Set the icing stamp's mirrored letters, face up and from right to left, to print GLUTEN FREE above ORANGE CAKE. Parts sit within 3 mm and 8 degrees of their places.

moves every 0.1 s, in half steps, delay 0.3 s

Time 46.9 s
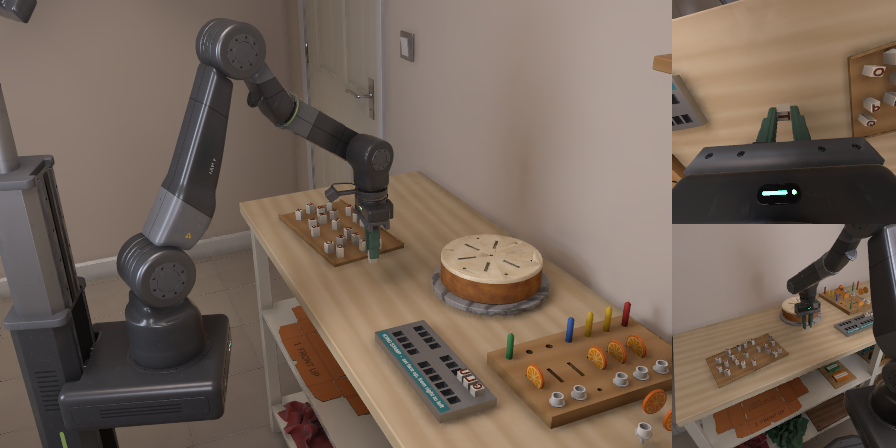C525 R515681587499600501487499599019e451559565

R545500384498560499500
R545502384498562499500
R545504384498562499500
R547504385500560500500
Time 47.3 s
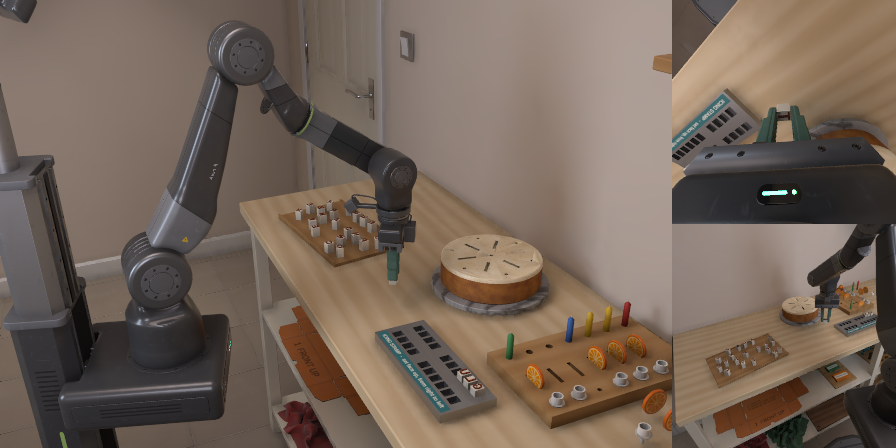C525 R525680562500600501531499595019e457560555

R547506385500560500500
R545508384497560500500
R543508387497558500500
R542510391498554499500
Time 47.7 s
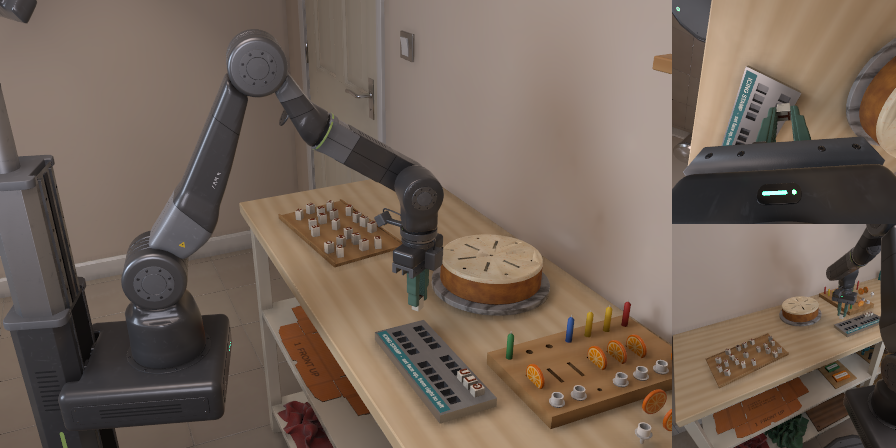C525 R535682537500600501570500571019e465563544

R537514406500538500500
R529516425500524500500
R519518453
R509518474498504499500
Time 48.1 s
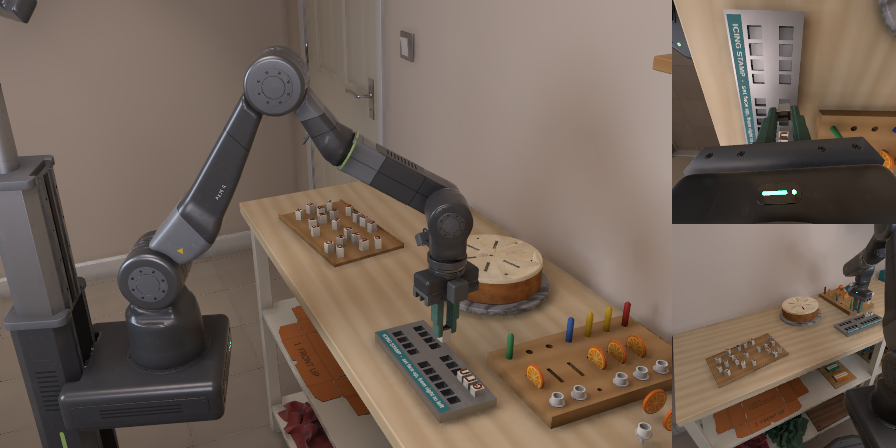C525 R544684514499600501592501540019e474569534

hold
R500502497
hold
hold
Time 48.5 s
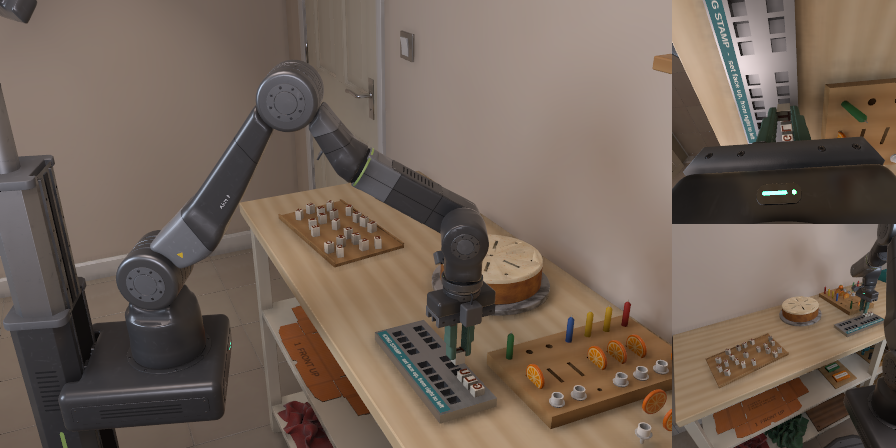C525 R547688506499600500594501535019e478573530

hold
R497498503
R496498505
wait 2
R499498502
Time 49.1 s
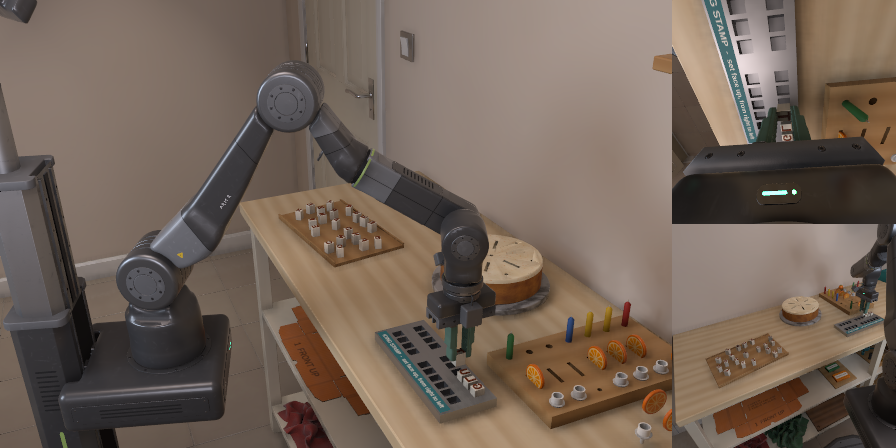C525 R547688507500600500594500535019e478573530

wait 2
R497504500
R498508499
R498510499
R499510502
R499510502
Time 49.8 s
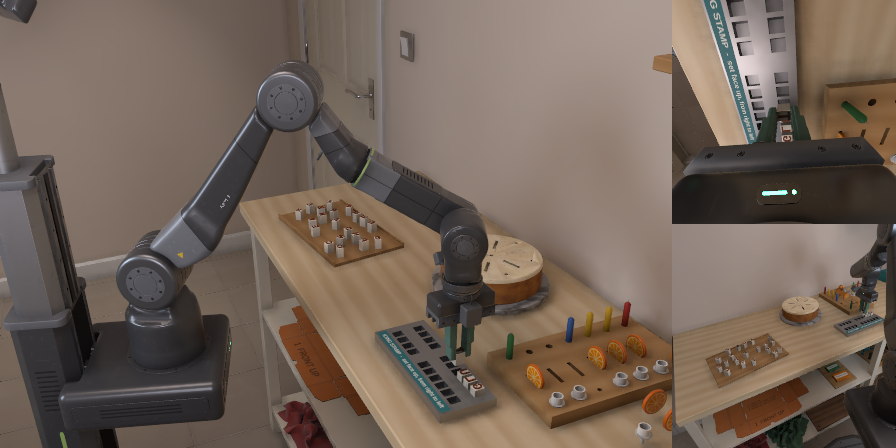C525 R547689507500600500594500535019e478573530

R499510502
R497510500
R497510500
R497510500
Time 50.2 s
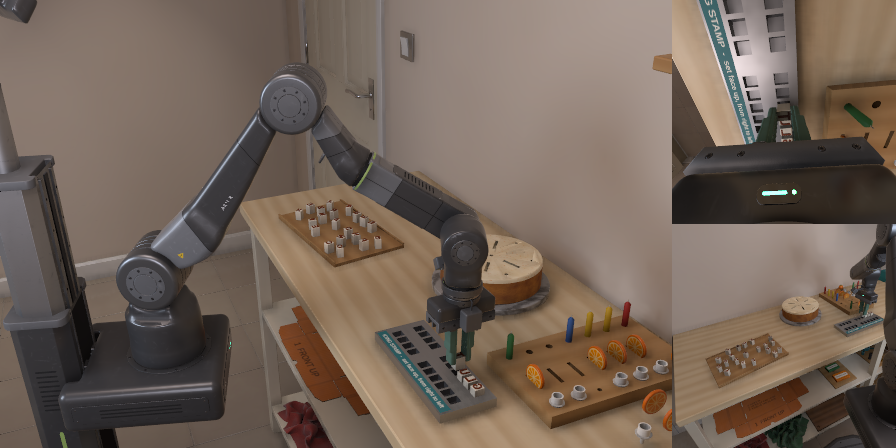C525 R547691507499600500594500535019e480574530

R497510500
R499510502
R499510502
R499508502
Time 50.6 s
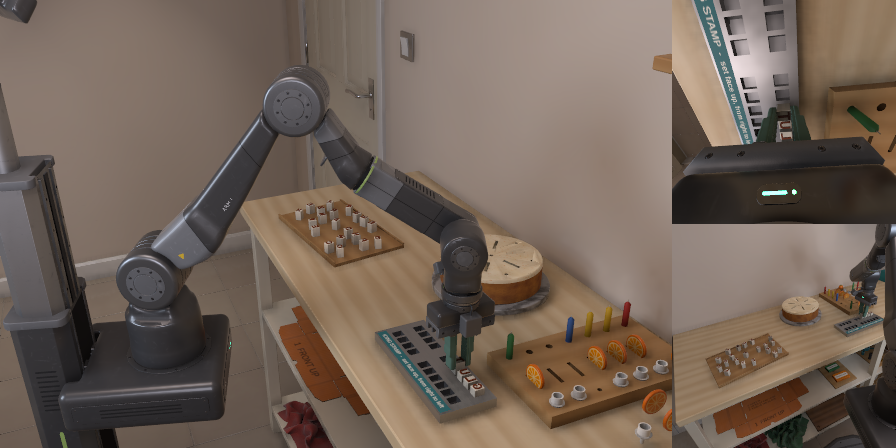C525 R547694507500600500594500535019e481575530

R497504500
hold
hold
R499500502500500500510
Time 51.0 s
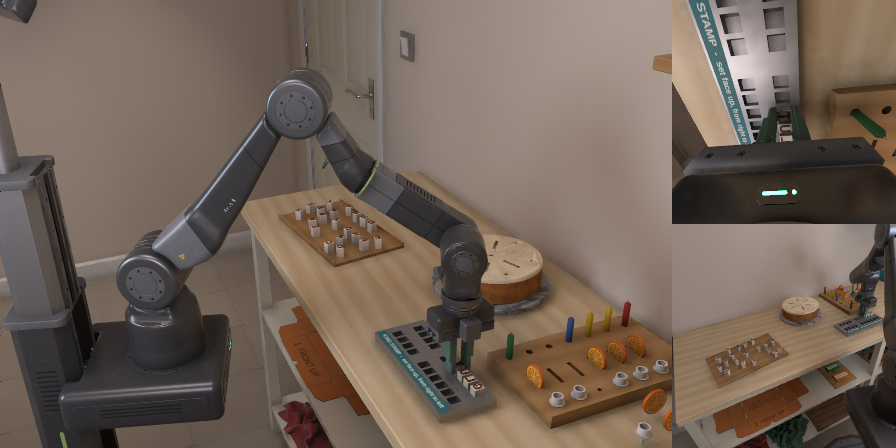C525 R547696507500600500594500535019e482576530

R499500502500500500506
hold
hold
hold
hold
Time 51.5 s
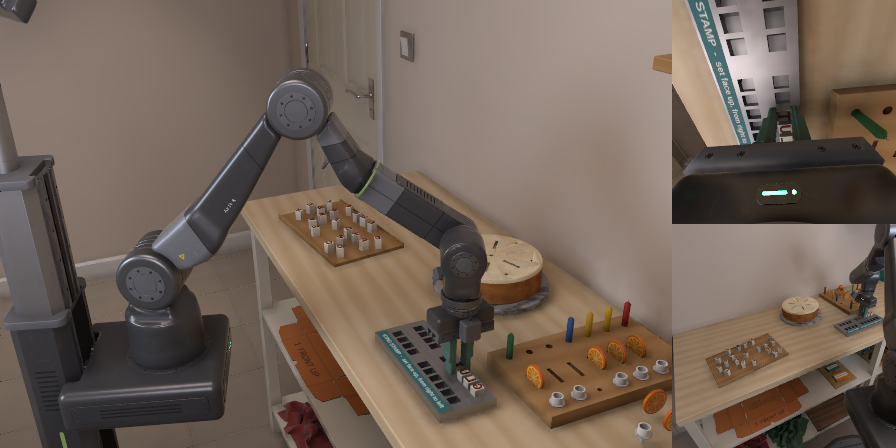C525 R547696507500600500594500535029e482576530

R497492500
R497474500
R495462509500498500500
R490464534500496500500
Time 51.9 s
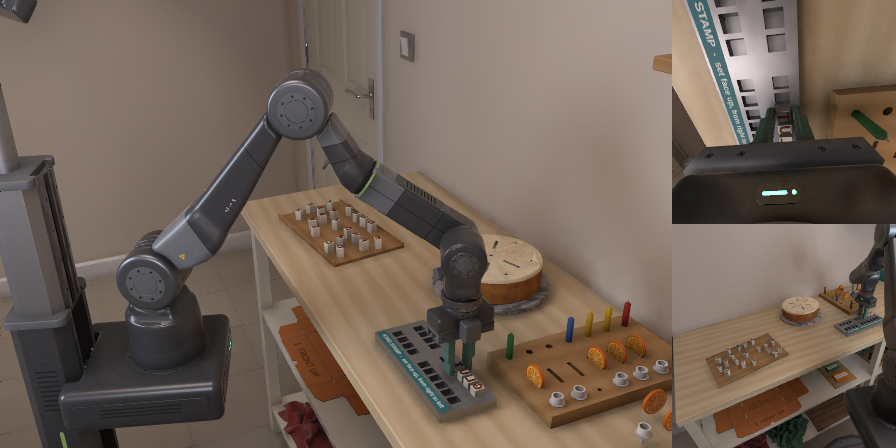C525 R547696507500600500594500535025e482576530

R484472565500490500500
R478478594500476500500
R473480613500464500500
R472484620500456500500
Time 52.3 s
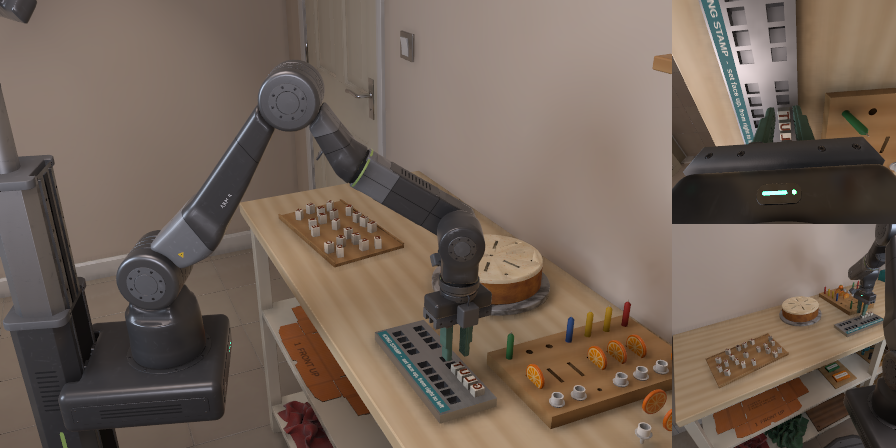C525 R546689514500600500592500539025e477571534

R471488622500454500500
R471492622501452498500
R471494622501452498500
R471492622502452501500
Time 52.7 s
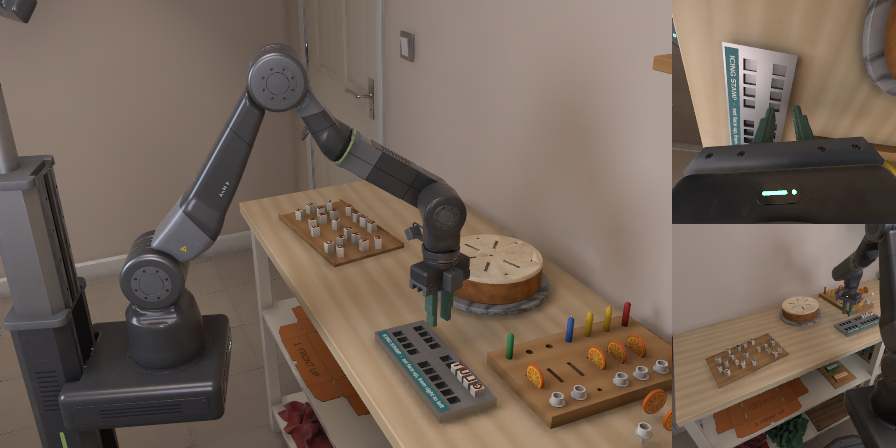C525 R540686539500600500577501564025e470567546

R469494620502452501500
R472496620500452500500
R472498620500452500500
R472498620502452501500
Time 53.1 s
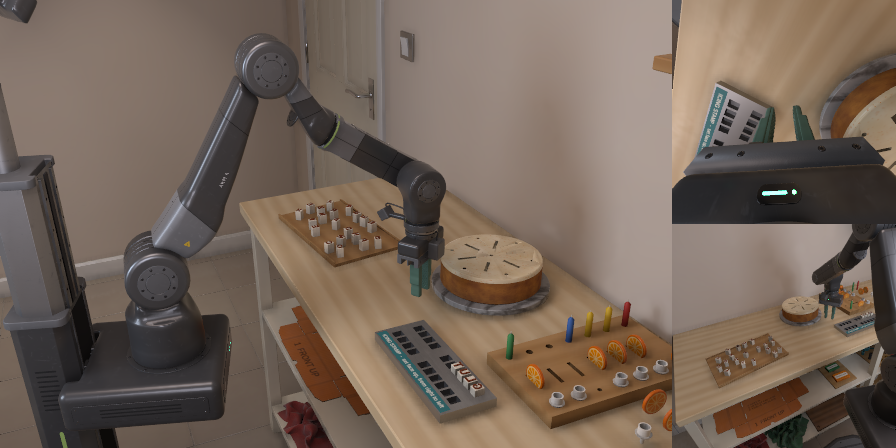C525 R535684565500600500549500587025e465565558

R471498619503452500500
R469498620503452500500
R469498620500452500500
R472500620500452500500
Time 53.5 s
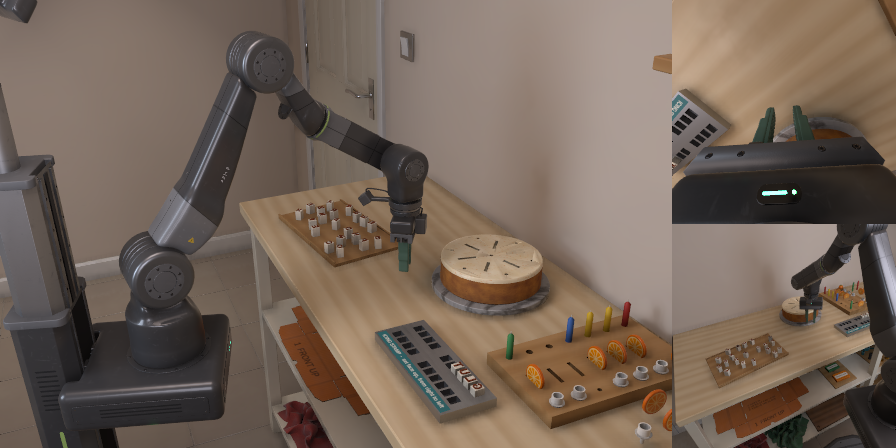C525 R529684591500600500515500599025e461566570

R471502619502452501500
R471502619503452500500
R471502619503452500500
R471502619500452500500
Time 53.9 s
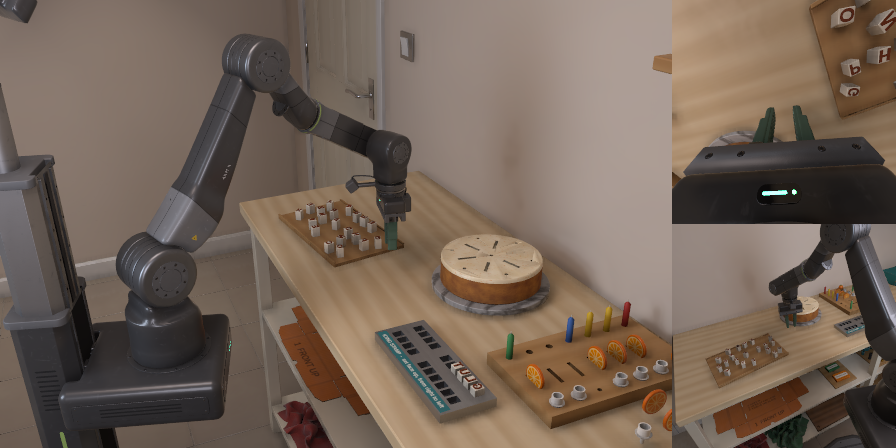C525 R523685618500600499479501598025e458570582

R471502619500452500500
R472506617503452500500
R473508613503456500500
R473508603500466500500
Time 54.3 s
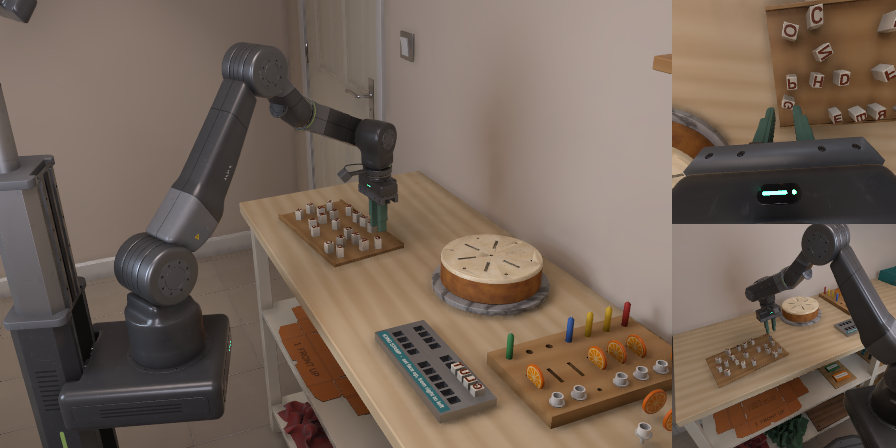C525 R517685644500600499446501584025e456577596

R478508589500478500500
R484510562503488500500
R489510538
R494506516
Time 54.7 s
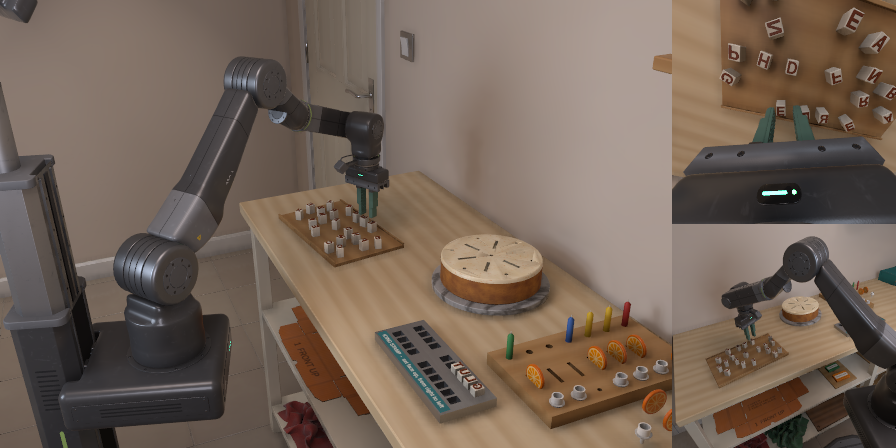C525 R512688666500600499426501567025e454586608

R497502503500500500500
R498496499
R498496499
hold
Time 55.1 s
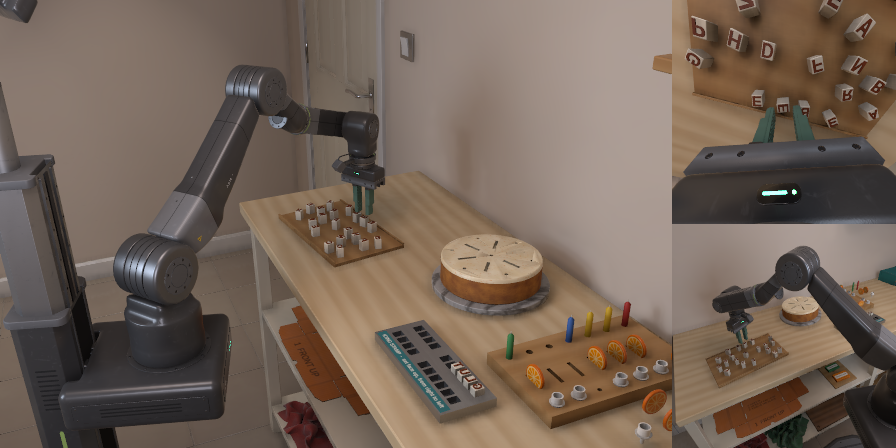C525 R511689672500600500424500566025e454590611

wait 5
R498498496
R500498494
hold
hold
